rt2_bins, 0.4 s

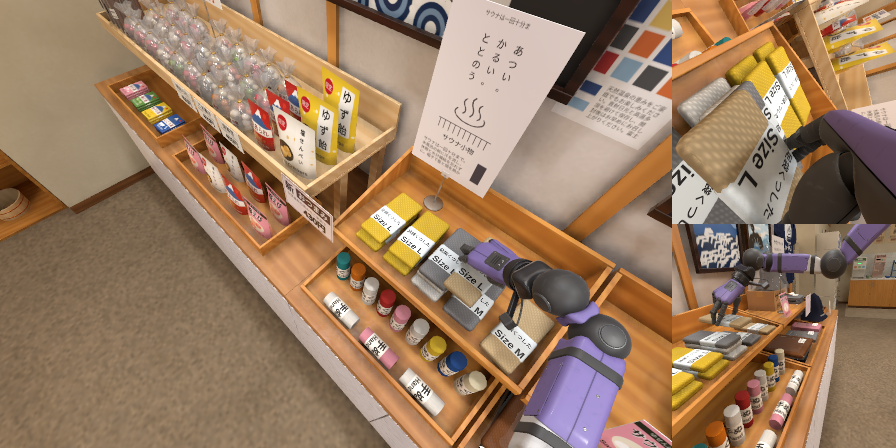R 453 -463 1140, 15 -40 -90, 93 36 0, 77, tips 15 2 123, 24 96 121, 6 93 123, -8 29 70, -16 30 61. Base. Camera 267 -25 1807, 53 -20 -82, -35 -94 0

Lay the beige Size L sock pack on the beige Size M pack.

0 69 113 119 127 127 117 90 129 129 128 128 128 128 128 127 128 128 127 125 128 128 127 128 128 128
